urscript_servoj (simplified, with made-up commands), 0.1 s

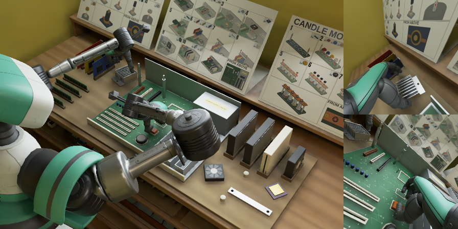R joints -53 136 53 121 52 -65 99, 527 -141 33, 10 -1 -100, 98 -16 10, 17, tips 17 24 106, 17 69 108, 6 44 74, -10 40 66, -22 39 59. L joints 89 0 -59 39 21 -94 98, 726 110 82, 19 -9 -98, -42 -91 0, 79, tips 15 0 124, 24 -94 125, 6 -94 125, -10 -40 66, -22 -39 59. Torso joints 213. Base. Camera -352 -671 1026, 65 35 -68, 47 -88 0
right: servoj([-0.9281, 2.3778, 0.9253, 2.1083, 0.9045, -1.1258, 1.7254])
right: rq_move(209)
right: set_thumb([0.017, 0.024, 0.106])
right: set_index([0.017, 0.069, 0.108])
right: set_middle([0.006, 0.044, 0.074])
right: set_ring([-0.010, 0.040, 0.066])
right: set_little([-0.022, 0.039, 0.059])
left: servoj([1.5586, 0.0009, -1.0231, 0.6845, 0.3596, -1.6468, 1.7026])
left: rq_move(45)
left: set_thumb([0.015, 0.000, 0.124])
left: set_index([0.024, -0.094, 0.125])
left: set_middle([0.006, -0.094, 0.125])
left: set_ring([-0.010, -0.040, 0.066])
left: set_little([-0.022, -0.039, 0.059])
set_torso([0.213])
set_base([0.000, 0.000, 0.0000])

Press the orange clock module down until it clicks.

right: servoj([-0.9379, 2.3822, 0.9195, 2.1052, 0.8858, -1.1244, 1.7388])
right: rq_move(203)
right: set_thumb([0.019, 0.022, 0.109])
right: set_ring([-0.010, 0.041, 0.065])
right: set_little([-0.021, 0.039, 0.059])
left: servoj([1.5627, -0.0047, -1.0229, 0.6708, 0.3599, -1.6411, 1.6995])
left: set_index([0.023, -0.093, 0.125])
left: set_little([-0.021, -0.039, 0.059])
set_base([0.000, 0.000, 0.0001])
